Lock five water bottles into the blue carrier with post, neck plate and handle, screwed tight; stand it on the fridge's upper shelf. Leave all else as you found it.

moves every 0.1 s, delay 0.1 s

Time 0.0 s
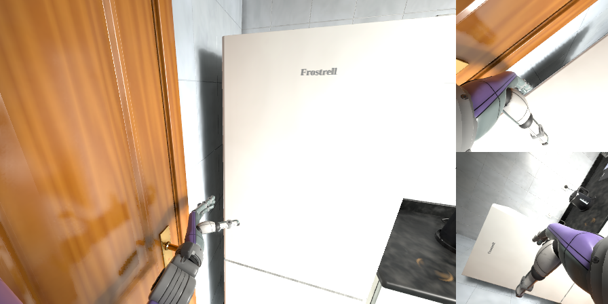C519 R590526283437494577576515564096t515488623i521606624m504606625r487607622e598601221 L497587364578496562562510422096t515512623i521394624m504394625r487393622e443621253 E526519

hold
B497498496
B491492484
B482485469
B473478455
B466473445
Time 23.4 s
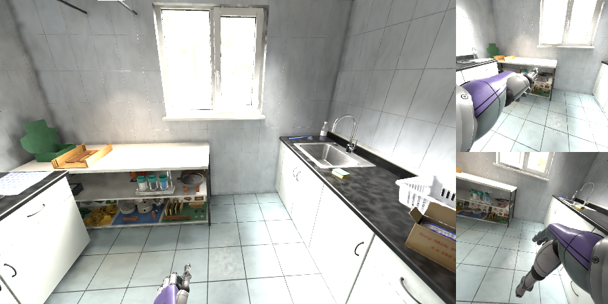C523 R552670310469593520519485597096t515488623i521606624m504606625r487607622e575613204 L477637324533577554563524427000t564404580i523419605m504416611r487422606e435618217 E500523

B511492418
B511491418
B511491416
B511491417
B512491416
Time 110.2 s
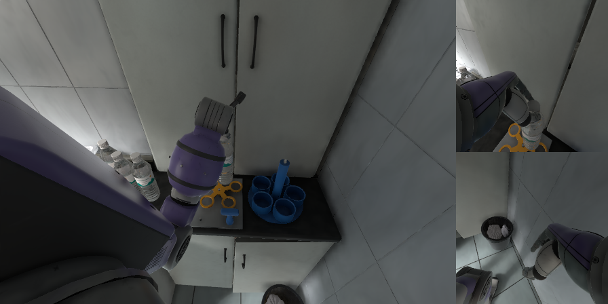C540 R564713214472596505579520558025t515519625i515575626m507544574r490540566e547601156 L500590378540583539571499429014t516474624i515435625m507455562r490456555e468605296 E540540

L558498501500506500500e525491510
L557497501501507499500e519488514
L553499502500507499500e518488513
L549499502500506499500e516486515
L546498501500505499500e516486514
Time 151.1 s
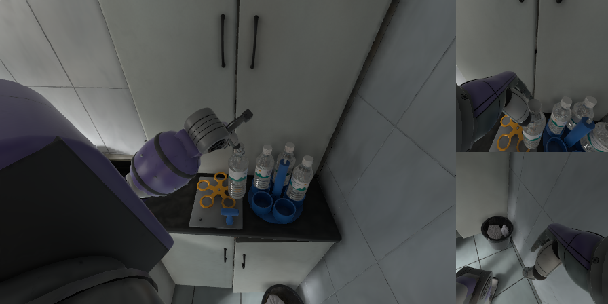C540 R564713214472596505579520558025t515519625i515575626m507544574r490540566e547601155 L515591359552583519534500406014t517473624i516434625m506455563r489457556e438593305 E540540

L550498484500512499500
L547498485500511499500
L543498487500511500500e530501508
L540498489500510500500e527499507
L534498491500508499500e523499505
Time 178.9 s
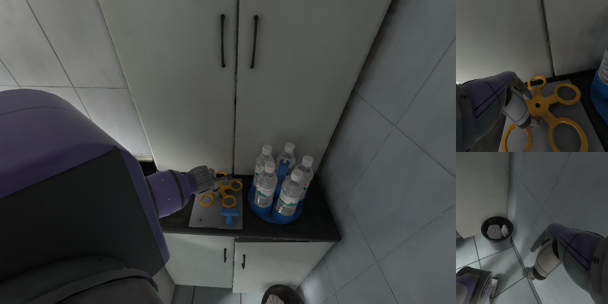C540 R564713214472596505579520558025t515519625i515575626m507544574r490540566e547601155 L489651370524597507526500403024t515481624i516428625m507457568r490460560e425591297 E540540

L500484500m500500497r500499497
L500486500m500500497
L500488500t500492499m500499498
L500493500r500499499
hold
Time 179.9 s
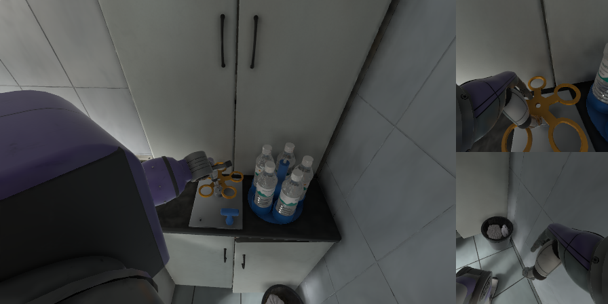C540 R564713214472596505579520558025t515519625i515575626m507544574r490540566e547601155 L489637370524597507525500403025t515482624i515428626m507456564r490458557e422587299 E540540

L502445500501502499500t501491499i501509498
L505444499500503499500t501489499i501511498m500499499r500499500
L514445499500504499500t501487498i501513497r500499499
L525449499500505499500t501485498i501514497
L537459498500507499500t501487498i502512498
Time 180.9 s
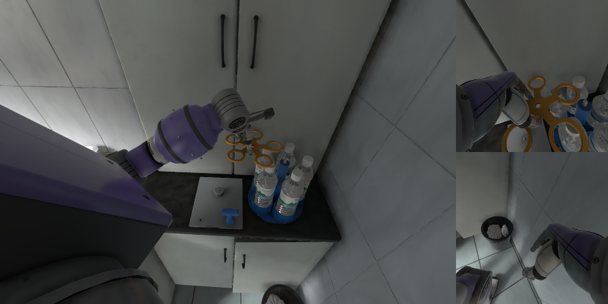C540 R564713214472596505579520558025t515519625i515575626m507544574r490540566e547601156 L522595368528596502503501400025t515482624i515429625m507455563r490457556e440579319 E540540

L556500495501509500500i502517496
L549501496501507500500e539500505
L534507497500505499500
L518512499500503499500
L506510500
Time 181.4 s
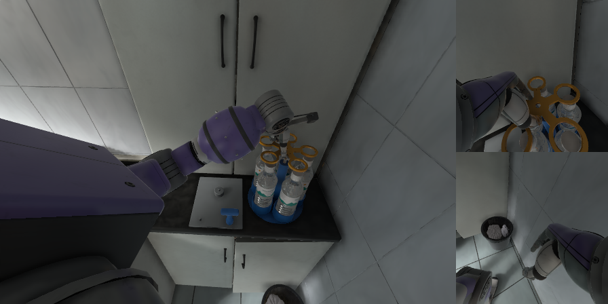C540 R564713214472596505579520558025t515519625i515575626m507544574r490540566e547601156 L546597366528596498490501400025t515482624i514429625m507455563r490457556e463581323 E540540

Lt500488498i502512497
Lt500493499i502507499
hold
Lt500492499
Lr500500501
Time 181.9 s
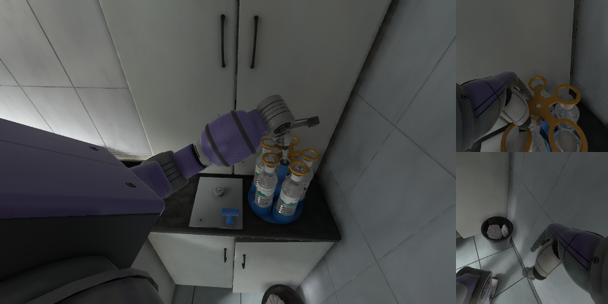C540 R564713214472596505579520558025t515519625i515575626m507544574r490540566e547601156 L547599366528596498490501401026t515482624i515428626m507455563r490457556e464582322 E540540

hold
hold
L500501499500500499500
L499503499500499497500
L499505499500499497500
L499506500
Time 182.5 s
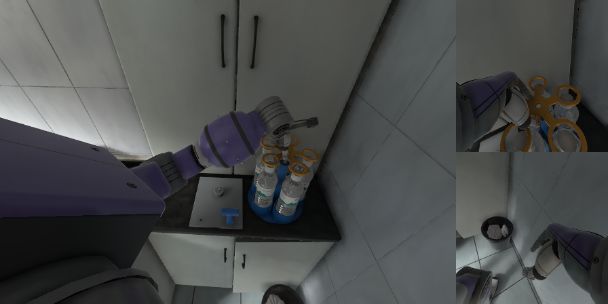C540 R564713214472596505579520558025t515519625i515575626m507544574r490540566e547601156 L547600366530595498491501400026t514482624i515428626m507455563r490457557e462583321 E540540

L500506500
L500505500
L500505500
L500506500
L500506500
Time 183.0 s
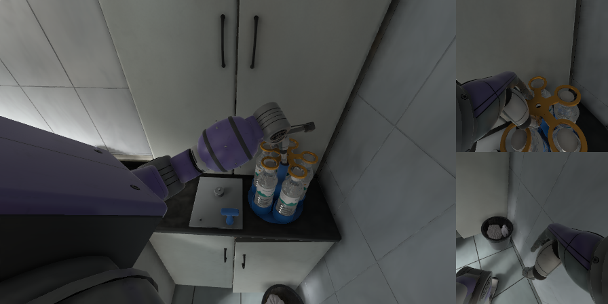C540 R564713214472596505579520558025t515519625i515575626m507544574r490540566e547601156 L547602366531595498491501400026t514482624i515428626m507455563r490457557e462584321 E540540

L500505500t502492499m500501501
L500505500
L500506500
L500506500
L500506500
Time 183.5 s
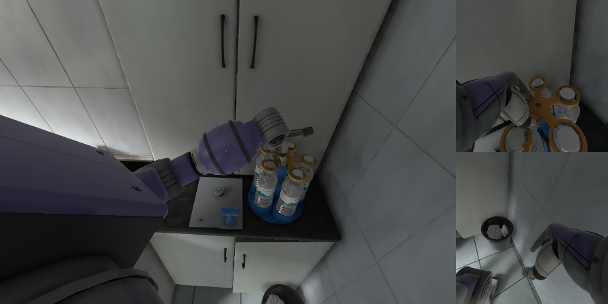C540 R565713214472596505579520558025t515519625i515575626m507544574r490540566e547601156 L547606366531595498491501400025t515482624i516428626m507456564r490457557e461586319 E540540

L500505499
L500505499
L500505500
L500505500
L500504500
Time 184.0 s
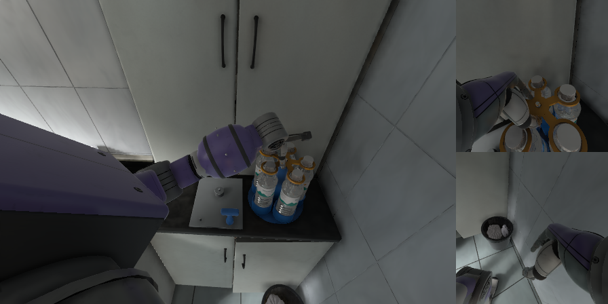C540 R565713214472596505579520558025t515519625i515575626m507544574r490540566e547601156 L547608366531595498491501400025t515482624i516428626m507456564r490457557e461586319 E540540

L500503500
L500502500
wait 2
Lt500496500i500504499
Lt499500500i500501500
Lt500501500i500499500
Lt500502500i500498500
Lt500502500i500498500
Lt500503500i500497500
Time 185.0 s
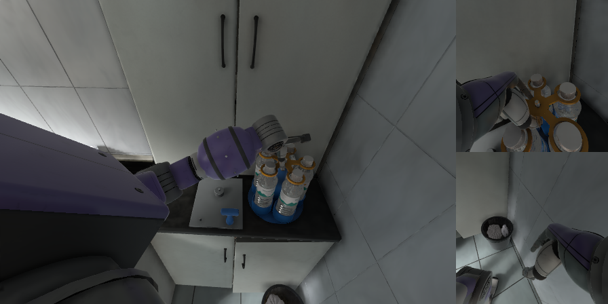C540 R564713214472596505579520558025t515519625i515575626m507544574r490540566e547601156 L547610366531595498491501400029t515484624i515426626m507456564r490457557e461587318 E540540

Lt500505500i500492500m500501504r500502503
Lt500503500i500493500m500500506r500502506
Lm500501507r500502507
Li500499500m500500506r500501505
Lr500501503
Lr500500502
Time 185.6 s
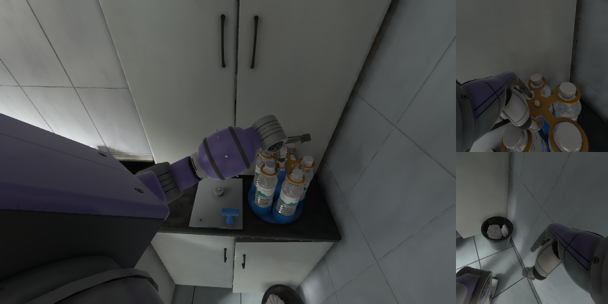C540 R565713214472596505579520558025t515519625i515575626m507544574r490540566e547601156 L547610366531595498491501400036t515488624i515419626m507457572r490460564e461587318 E540540

L500493500m500500501r500500502
L500480500r500500502
L500468500
L499462500e505485512
L490463495500500502500
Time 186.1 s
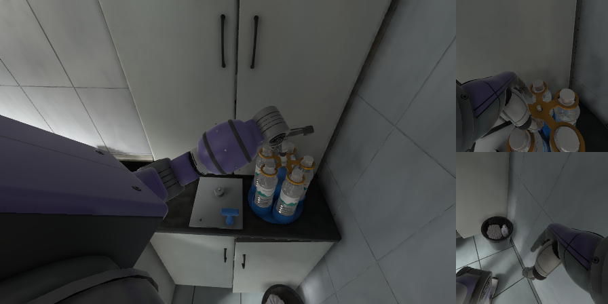C540 R565713214472596505579520558025t515519625i515575626m507544574r490540566e547601156 L547602366531595499491502400036t515488624i515419626m507457574r490460566e462585320 E540540

L476472486500500506500
L464484479500499509500r500500499
L457493477500499510500
L455500477500499511500
L455501478500499511500e468490499
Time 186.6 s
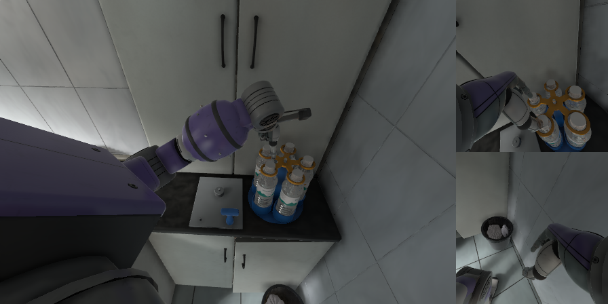C540 R564713214472596505579520558025t515519625i515575626m507544574r490540566e547601156 L533589358521598500492502400036t515488624i515419626m507457574r490460566e455579324 E540540

L455502477500499511500e462479502
L456506477499499511500e458469503
L463517480499499509500e460469500
L477531488499499506500e472484495
L489541493
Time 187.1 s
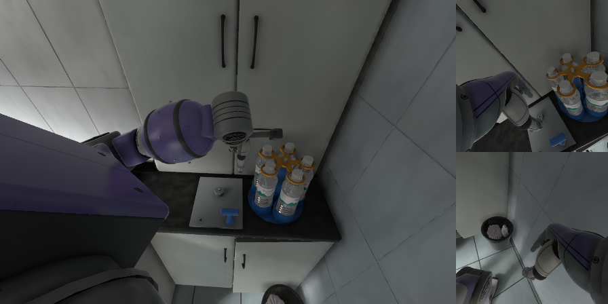C540 R565713214472596505579520558025t515519625i515575626m507544574r490540566e547601156 L508595346502600501494501400036t515488624i515419626m507457574r490460566e432567323 E540540

L495543495
L496543495
L495542493
L495542492
L495543492
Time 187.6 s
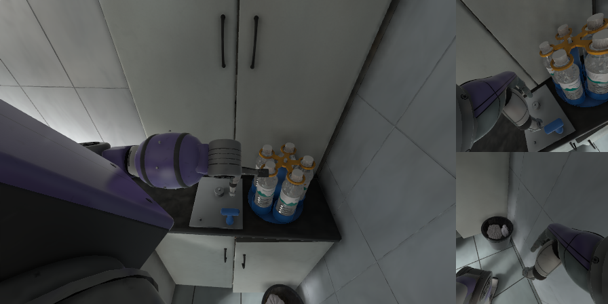C540 R565713214472596505579520558025t515519625i515575626m507544574r490540566e547601156 L505615343500600500494500400036t515488624i515419626m507457574r490460566e428571318 E540540

L496538493
L497530495
L498519497
hold
hold
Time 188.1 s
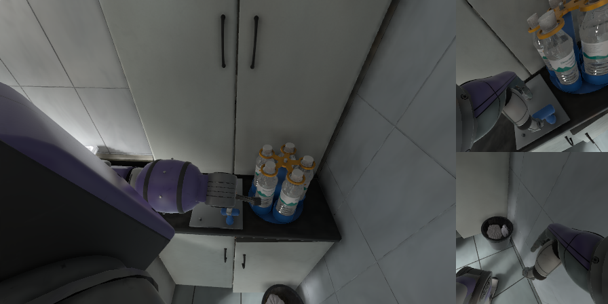C540 R565713214472596505579520558025t515519625i515575626m507544574r490540566e547601156 L503633340500600500494500400036t515488624i515419626m507457574r490460566e426577313 E540540

L501500500
hold
hold
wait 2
L500505500t500495500i500505500
L500511500
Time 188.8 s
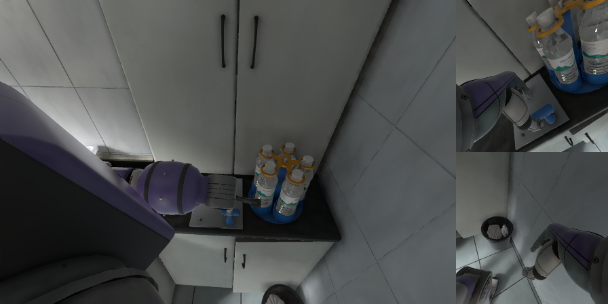C540 R565713214472596505579520558025t515519625i515575626m507544574r490540566e547601156 L503635340500600500494500400034t515487624i515420626m507457574r490460566e426577313 E540540

L499517500t500495500i500505500
L499520500t500496500i500505500
L500520500t500496500i500506500
L500515500t500496500i500506500
L500508500t500496500i500506500
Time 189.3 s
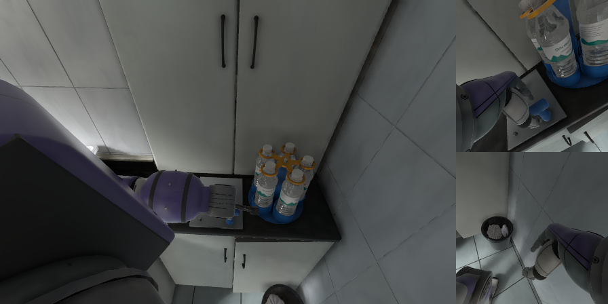C540 R565713214472596505579520558025t515519625i515575626m507544574r490540566e547601156 L503644340500600500494500400023t515480624i515429626m507457574r490460566e427581310 E540540

Lt500496500i500506500
Lt500496500i500506500
Lt500496500i500506500
Lt499495500i500506500
Lt499495500i500506500
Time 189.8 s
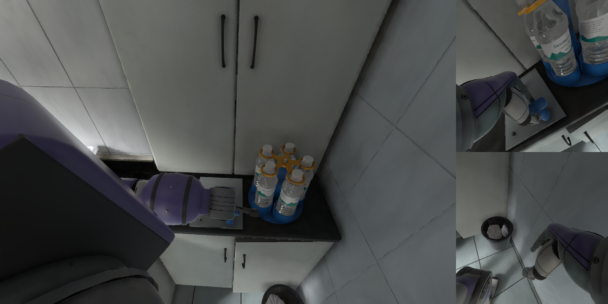C540 R565713214472596505579520558025t515519625i515575626m507544574r490540566e547601156 L503645340500600500494500400012t515474624i515438626m507457574r490460566e427581310 E540540

Lt500495500i501507500
Lt501496499i501506498
Lt501490497i502511496m500500498r500499498
Lt502483495i503516493m500500497r500500497
L500498500t502482495i503516494m500500497r500500497
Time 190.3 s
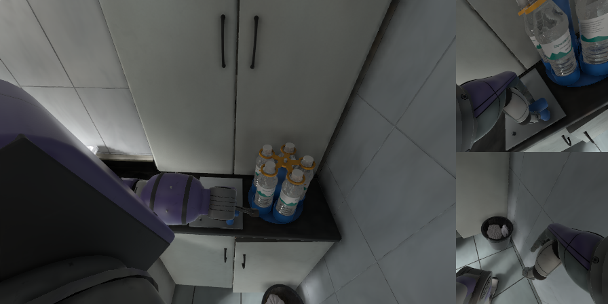C540 R565713214472596505579520558025t515519625i515575626m507544574r490540566e547601156 L503645339500600500494500400010t515473624i516441626m507456573r490459565e427581310 E540540

L500495500t502481495i503517494m500500497r500500497
L500491500m500500497r500500497
L500488500m500500497r500500497
L500485501i502518493m500500497r500499497
L500485501
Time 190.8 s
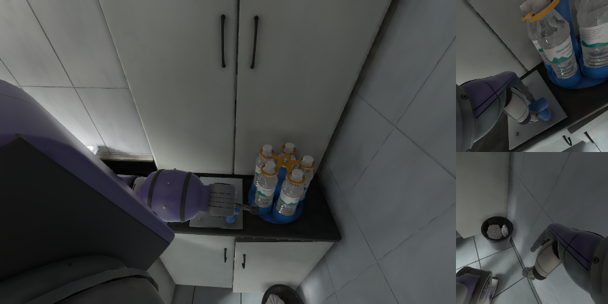C540 R565713214472596505579520558025t515519625i515575626m507544574r490540566e547601156 L503640339500600500494500400008t515472624i517440626m507456568r490460560e427580311 E540540

L500486500m500500497r500499497
L500488500
L500493500
Li501518493m500499498r500499499
hold
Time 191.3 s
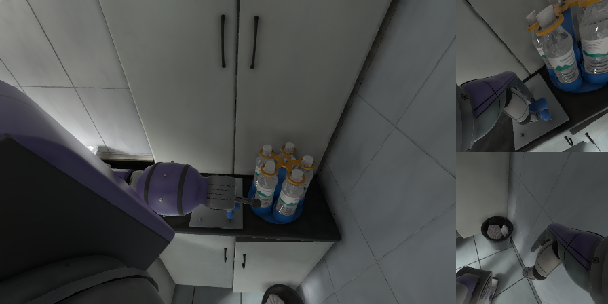C540 R565713214472596505579520558025t515519625i515575626m507544574r490540566e547601156 L503635340500600500494500400008t515472624i518440626m507456565r490458556e426578312 E540540

hold
L501487501
L503473504
L505459507500500501500
L506450508e508486516
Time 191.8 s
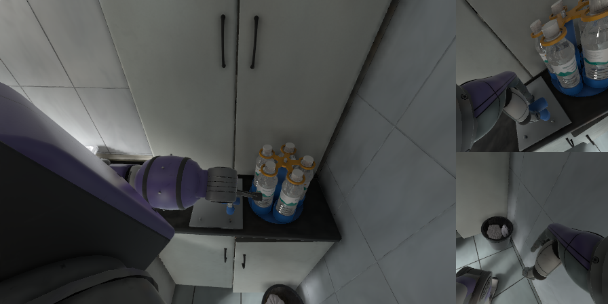C540 R565713214472596505579520558025t515519625i515575626m507544574r490540566e547601156 L504624341500600500494500400009t515472624i516441626m507455563r490457556e427575315 E540540

L505445507
L505444506499501501500
L510444506
L516449506500501502500e529489520
L526457510500501502500e536482524
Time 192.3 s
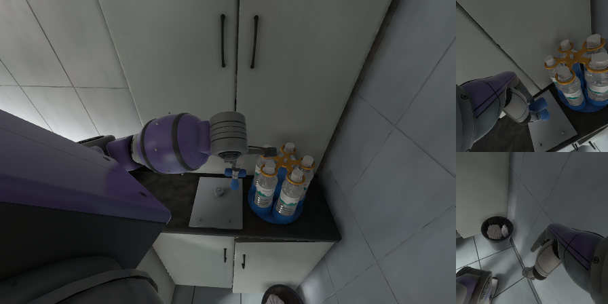C540 R564713214472596505579520558025t515519625i515575626m507544574r490540566e547601155 L508597344499600500493500400009t515472624i516441626m507455563r490457556e432569322 E540540

L535464516500501501500e541477524
L543477520499502500500e542477521
L547486523500502500500e541476517
L549494525500502500500e541482512
L550497526e543490506
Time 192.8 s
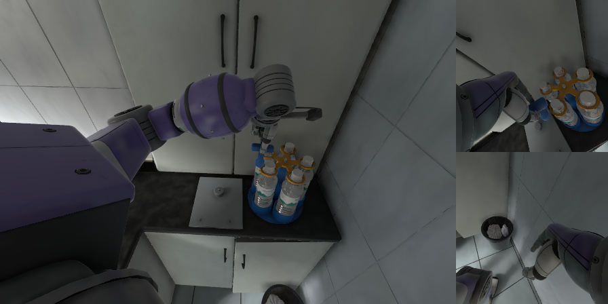C540 R564713214472596505579520558025t515519625i515575626m507544574r490540566e547601156 L532583356496600499490499401009t515472624i516441626m507455563r490457556e459556334 E540540

L546501525501502499500e541496502
L542501523
L529507516
L517511509
L507509504
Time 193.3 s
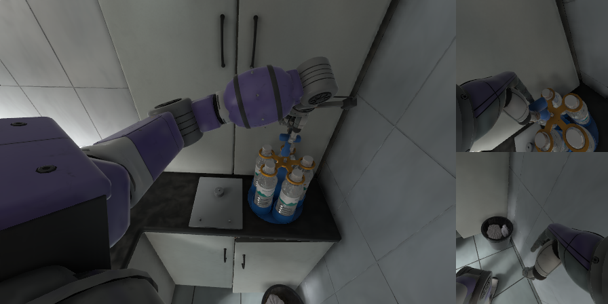C540 R564713214472596505579520558025t515519625i515575626m507544574r490540566e547601155 L549584365496600499488499401009t515472624i516441626m507455563r490457556e474555335 E540540

hold
hold
hold
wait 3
L500501500
L500503500499501500500
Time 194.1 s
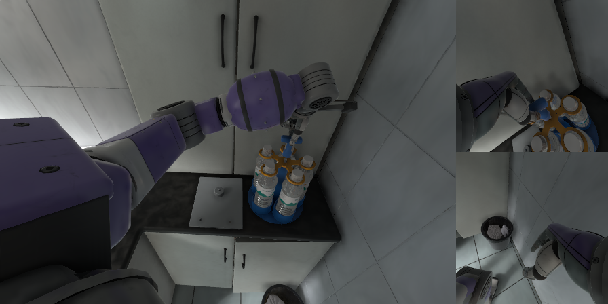C540 R564713214472596505579520558025t515519625i515575626m507544574r490540566e547601156 L551586366497600500488500401009t515472624i516441626m507455563r490457556e476556334 E540540

L500505500
L500506500t503482495r500499500
L500506500
L500506500
L500506500
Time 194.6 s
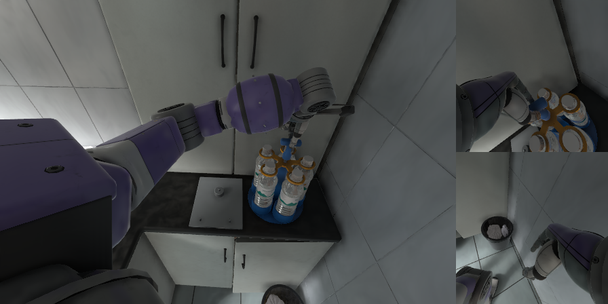C540 R564713214472596505579520558025t515519625i515575626m507544574r490540566e547601155 L551588366497600499487499401009t516472625i516441626m507455563r490457556e475557334 E540540

L500506500
L500505500
L500505500
L500506500
L500506500
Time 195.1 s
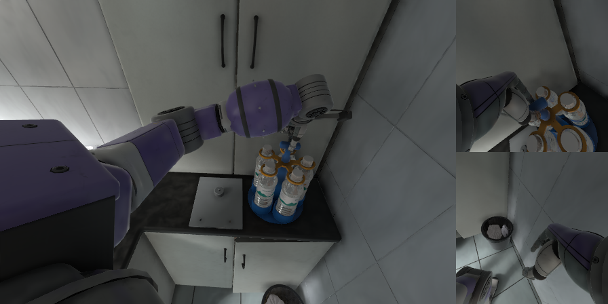C540 R565713214472596505579520558025t515519625i515575626m507544574r490540566e547601156 L550592366497600499488499401009t516472625i516441626m507455563r490456556e475559334 E540540

L501499499
hold
L501500500
hold
hold
hold
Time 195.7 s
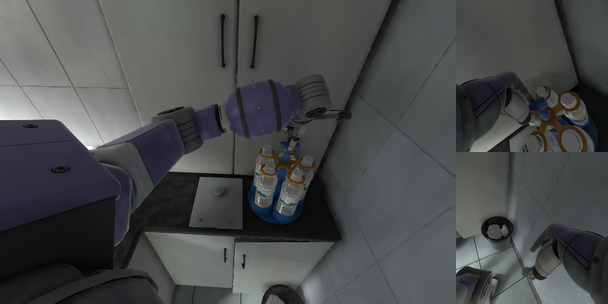C540 R564713214472596505579520558025t515519625i515575626m507544574r490540566e547601156 L550591366497600499487499401009t516472625i516440626m507455563r490456556e475559334 E540540

L501500499499522500500
L501500499498544500500
L500500499498552499500
L500500499498549499500
L501500499499531499500t499482494
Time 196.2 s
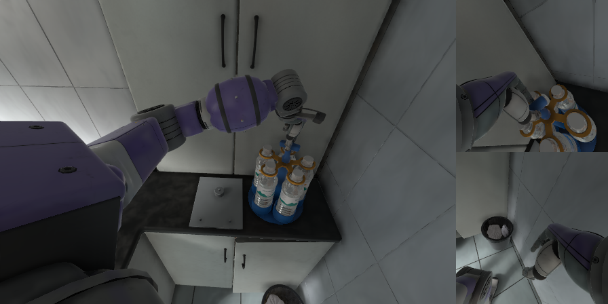C540 R564713214472596505579520558025t515519625i515575626m507544574r490540566e547601155 L551592366496600499427497432009t518471625i515440626m507455563r490456556e462558334 E540540

L500499500500511499500
L500499500500502499500
hold
L500500499t499487496i502514495
Lt500495499i501505499
Lt500501500i500499500
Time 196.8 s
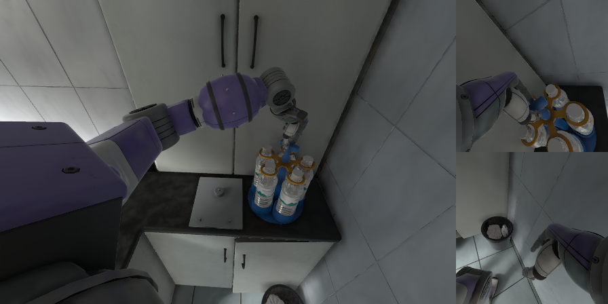C540 R564713214472596505579520558025t515519625i515575626m507544574r490540566e547601155 L551591366497600500420498439011t517473625i515439626m507455563r490456556e461558334 E540540

Lt500501500i500499500
Lt500502500i500499500
Lt500502500i500498500
Lt500505500i500493499m500500502r500501502
Lt499510500i500487499m500501505r500502505
Lt499514500i500484500m500501504r500501505
Lt499516500i500483500m499501507r500501505
Lt499517500i500484500m499500506r500501505
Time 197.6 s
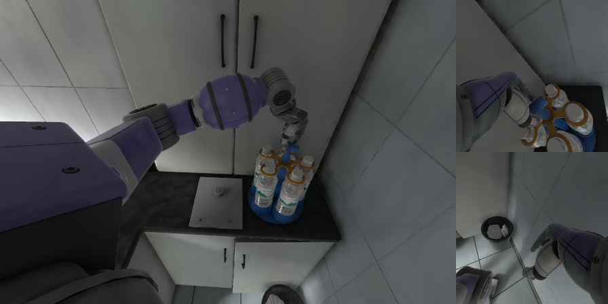C540 R564713214472596505579520558025t515519625i515575626m507544574r490540566e547601156 L551591366497600499420498439031t516485625i515423626m507456567r490458561e461558334 E540540

Li500488500m500500505
Lt500506500m500500503r500501503
hold
hold
L499500500
L498500499
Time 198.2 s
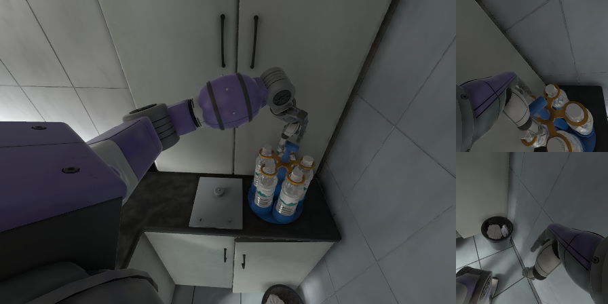C540 R564713214472596505579520558025t515519625i515575626m507544574r490540566e547601156 L551591366497600499420498439052t515499625i515408626m506457574r490460566e461558334 E540540

L497500498
L496500498
L495500497
L494501496e493496500
L495501496
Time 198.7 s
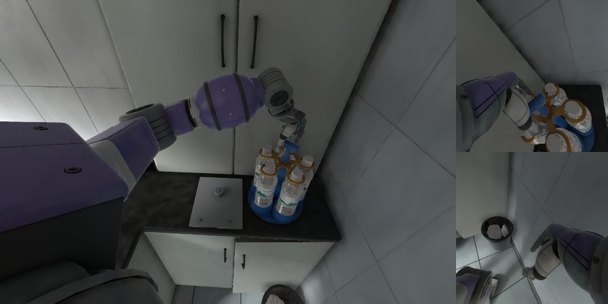C540 R564713214472596505579520558025t515519625i515575626m507544574r490540566e547601156 L548592364497600499420498439052t515499625i515408626m506457574r490460566e458557334 E540540

L496500497
L500500493500497499500
L505499488500494497500
L506500482500493498500
L503500477500493499500
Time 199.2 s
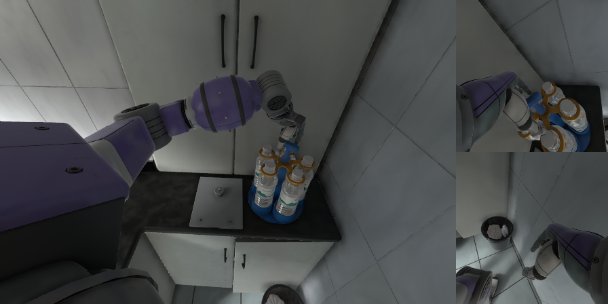C540 R565713214472596505579520558025t515519625i515575626m507544574r490540566e547601156 L548592361500600500423499436052t515499625i515408626m506457574r490460566e457558334 E540540

L496500477500493500500
L489500480500493500500
L483501485500494500500
L480500491500493501500
L479500500499493501500i499504500
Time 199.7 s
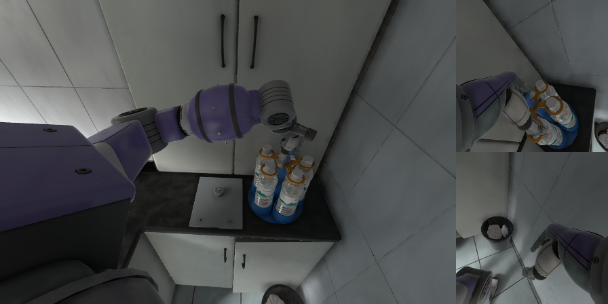C540 R564713214472596505579520558025t515519625i515575626m507544574r490540566e547601156 L545592350501600500432501426054t516499625i516405625m506457574r490460566e454559333 E540540

L481501508499493500500i499504500
L486501515500493500500i499504500
L492500521500492501500
L501500523500492501500i498500500
L508501520500493500500i498498500
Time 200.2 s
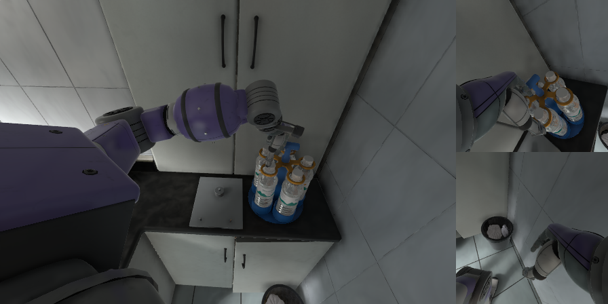C540 R565713214472596505579520558025t515519625i515575626m507544574r490540566e547601156 L537592357500600499444499417050t515499625i516412626m506457574r490460566e450558333 E540540

L507501512i499496499
hold
Li500495499
L501500500t499499500
L503500501500499500500i501496500
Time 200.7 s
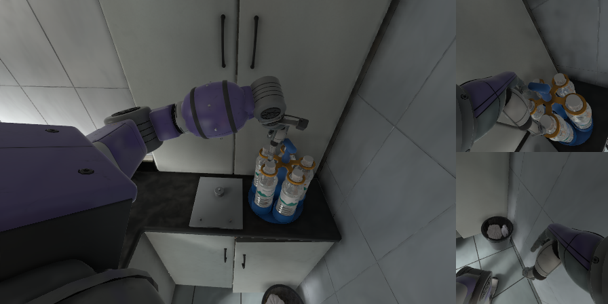C540 R565713214472596505579520558025t515519625i515575626m507544574r490540566e547601156 L539592361500600499448500415051t516499625i514409625m506457574r490460566e452559333 E540540

L512500504500497500500
L521500507500494501500
L527500503501493501500
L527500495501493500500i501498500e530500502
L523500486500493500500
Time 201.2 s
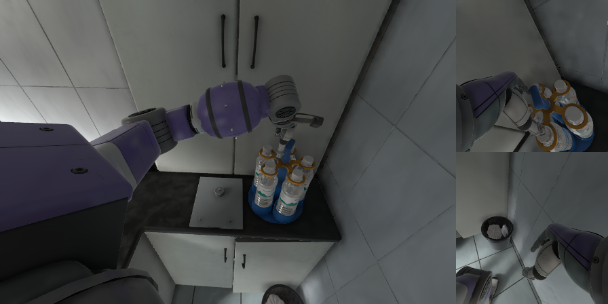C540 R565713214472596505579520558025t515519625i515575626m507544574r490540566e547601156 L548592362500600500456500410052t515499625i514406625m506457574r490460566e464560334 E540540

L517500481500493500500
L510500477500494500500i502502501
L503500475500494500500
L494500478500493500500i501504501
L487501482500493500500i501505501
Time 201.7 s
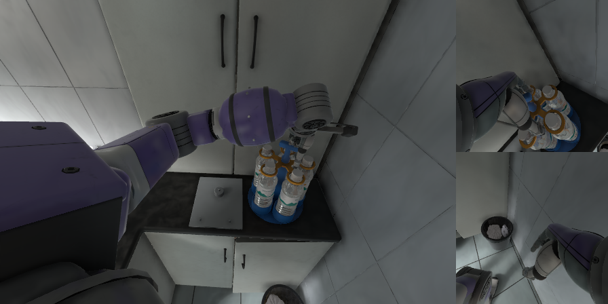C540 R564713214472596505579520558025t515519625i515575626m507544574r490540566e547601155 L553592351500600500468500405054t515499625i516403625m506457574r490460566e471562333 E540540

L482501489500493500500i500506500
L480500496500493501500i499506500
L481500505500493501500i498505500
L483500512500493500500
L489500519500492500500
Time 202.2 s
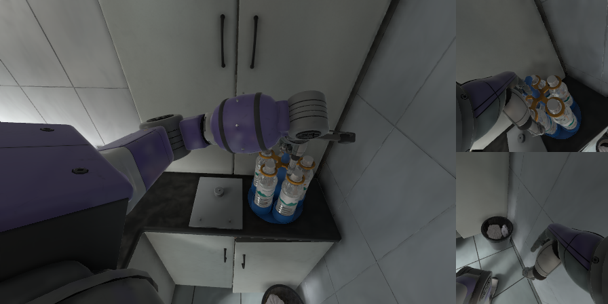C540 R564713214472596505579520558025t515519625i515575626m507544574r490540566e547601156 L545592348500600500480500402050t515499625i517411626m506457574r490460566e467563333 E540540

L496501523500492501500i498498500
L505501522500493500500i498496499
L513501521500493500500i499495499e516495501
L520500516500493500500i500495499
L525500508500493500500i501495500
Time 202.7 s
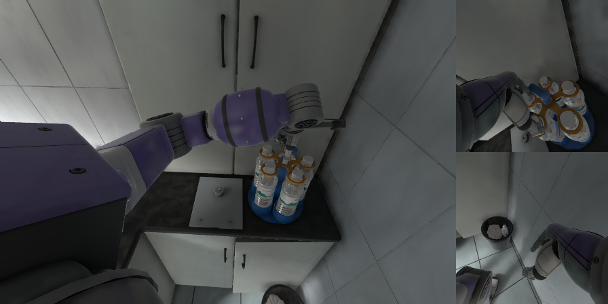C540 R564713214472596505579520558025t515519625i515575626m507544574r490540566e547601156 L545592359500600500494500400050t515499625i514411625m506457574r490460566e469561333 E540540

L527500500500493500500
L525500493500494500500i502498500
L521500485501494500500
L515500480501493500500i502501500
L507500477500493499500i502503501
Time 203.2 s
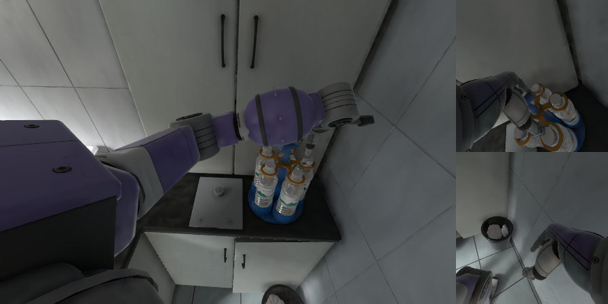C540 R564713214472596505579520558025t515519625i515575626m507544574r490540566e547601156 L558592357499600500508500400053t515499625i515404625m506457574r490460566e487561330 E540540

L499500477500493500500i501504501e506501498
L492500481500494500500i500506501e497487506
L485500486500493500500e490477511
L480500494499493500500i499506501e486479510
L479500501499493501500e485484508
